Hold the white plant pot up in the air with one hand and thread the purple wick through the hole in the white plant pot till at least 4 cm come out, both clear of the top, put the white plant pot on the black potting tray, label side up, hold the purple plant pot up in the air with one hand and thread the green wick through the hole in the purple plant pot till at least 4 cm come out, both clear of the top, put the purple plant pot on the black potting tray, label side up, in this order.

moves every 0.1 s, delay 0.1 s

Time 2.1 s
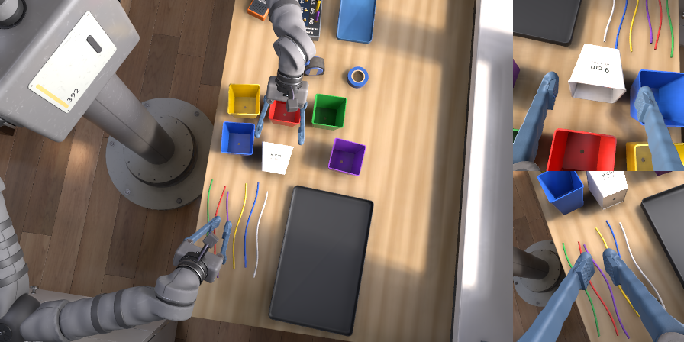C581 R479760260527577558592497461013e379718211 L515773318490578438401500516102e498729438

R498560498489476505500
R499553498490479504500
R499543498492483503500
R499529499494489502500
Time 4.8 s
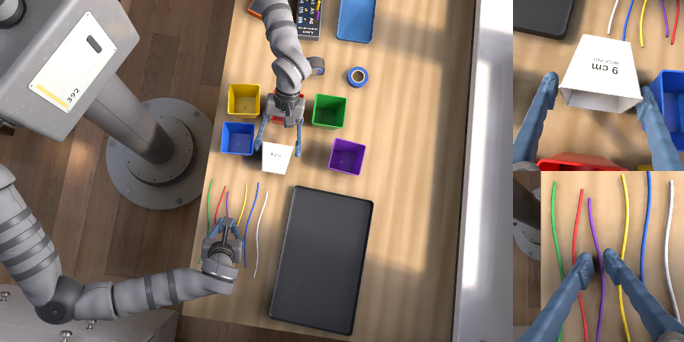C581 R479797262501587550600500497013e396725219 L514789312490578438401500516102e496737432

R500507500e500507504
R500508500
R500500500
hold
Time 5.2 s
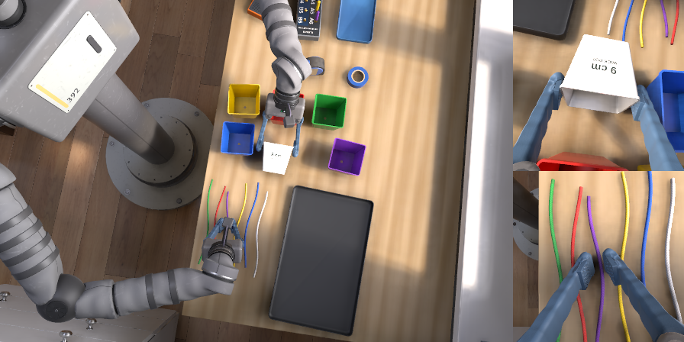C581 R479799262501586550600500497013e396726220 L514788312490578438401500516086e496737432

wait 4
R500502500
R500504500500499500487
hold
hold
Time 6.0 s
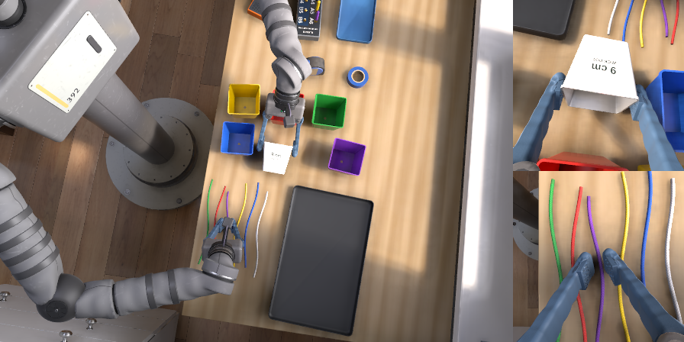C581 R479799262501586550600500497013e396726220 L514788312490578438401500516083e496737432

hold
hold
hold
hold
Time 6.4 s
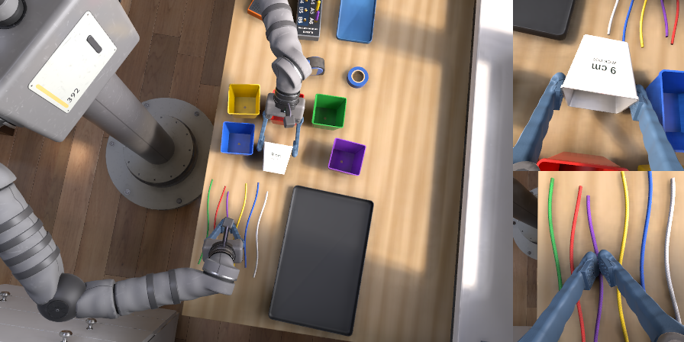C581 R479799262501587550600500498000e397726220 L515788312490578438401500516083e496737432

hold
R499499500 L500492500
R499493499 L500482500
R499483498 L500463499499500500500
R500470497 L500447499497500501500
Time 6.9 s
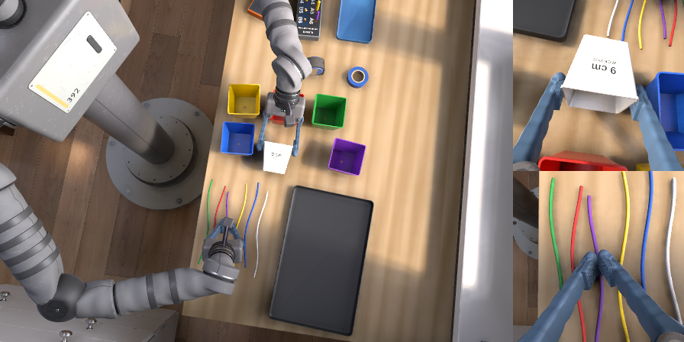C581 R479798262501587550600500498000e397726220 L514786312490578438401500516083e496736432

R500457496 L501434498494500501500
R501445496 L501428496491501502500
R503435495500501500500 L502430493486501503500
R505429495500502500500 L502437490483501504500
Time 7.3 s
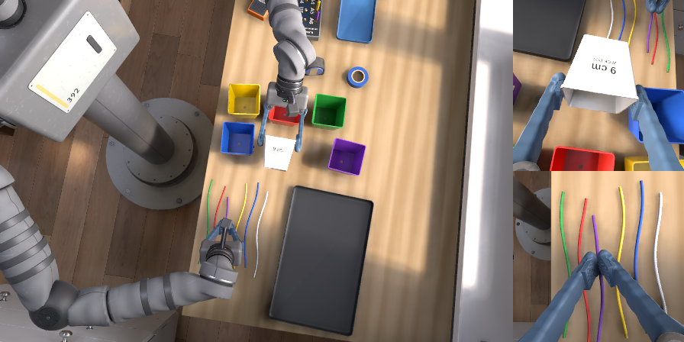C581 R479786261501587550600500498000e396721217 L515766312489574434401500516083e499731434

R508426497499503500500 L502451487481501504500
R512427498499503501500 L503464484479501504500
R515429500499504501500 L503475483479500504500
R519432502499504501500 L503479483478500504500e482526499
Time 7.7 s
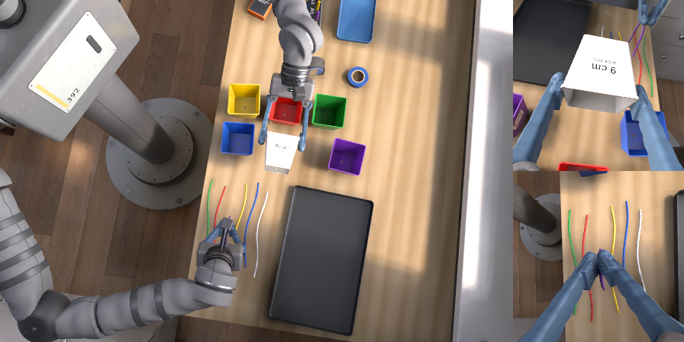C581 R482763259503587549600500494000e397710213 L515751308485559421402499517083e499730436

R522434503498505501500 L503481483478500504500e480529496
R524436504498506501500 L503482484479500503500
R527437506498507501500 L504482484479500503500
R528437506498508500500 L504481484479500503500
